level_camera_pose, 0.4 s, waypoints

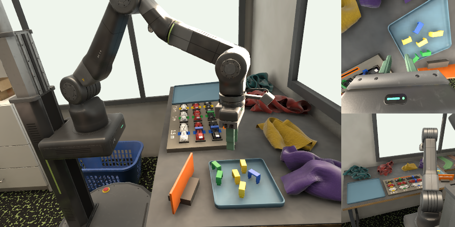R 140 357 544, 0 100 0, -44 0 -90, 37. Base. Camera 433, -5 41 91, 99 11 0
R535589386500600500456500410037 B500500500

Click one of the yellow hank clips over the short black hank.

R540591375500600500489500401037
